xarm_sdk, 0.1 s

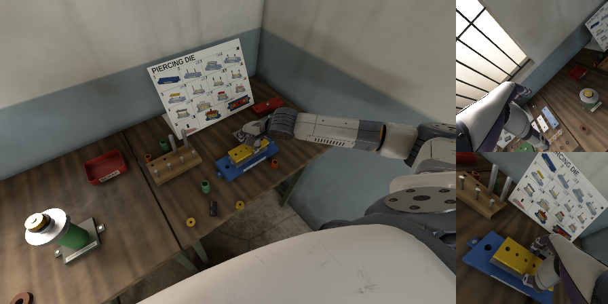R 505 -292 930, -1 1 -100, 98 17 -1, 46, tips 15 20 124, 23 80 126, 7 80 125, -10 43 56, -22 41 51. L 358 514 1380, 0 0 -100, -100 0 0, 96, tips 15 12 123, 21 -106 124, 4 -106 125, -13 -107 122, -28 -104 102. Base. Head -24 53. Camera 118 -31 1513, 55 -24 -80, -41 -91 0
right.set_servo_cartesian([505.0, -292.3, 930.3, -179.7, -0.7, 100.1])
right.set_gripper_position(403)
right.move_thumb(15.4, 19.7, 124.3)
right.move_index(23.5, 80.1, 125.6)
right.move_middle(6.5, 80.3, 125.0)
right.move_ring(-9.8, 42.9, 56.0)
right.move_little(-21.7, 41.4, 51.2)
left.set_servo_cartesian([358.1, 514.0, 1379.9, 180.0, 0.0, -90.0])
left.set_gripper_position(850)
left.move_thumb(15.0, 12.0, 123.1)
left.move_index(21.1, -105.7, 124.2)
left.move_middle(4.0, -106.2, 125.3)
left.move_ring(-12.6, -106.9, 121.5)
left.move_little(-28.2, -104.4, 102.2)
base.move(0.0, 0.0, 0.0)
head.move(-24.1, 53.3)

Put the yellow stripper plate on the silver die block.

right.set_servo_cartesian([504.6, -291.0, 926.3, -179.8, -0.6, 100.1])
right.set_gripper_position(273)
right.move_thumb(19.4, 59.0, 109.8)
right.move_index(21.6, 58.0, 121.6)
right.move_middle(6.1, 59.3, 118.8)
right.move_ring(-10.0, 42.3, 56.2)
right.move_little(-21.1, 41.0, 51.6)
left.set_servo_cartesian([357.5, 514.5, 1379.8, 180.0, 0.0, -90.0])
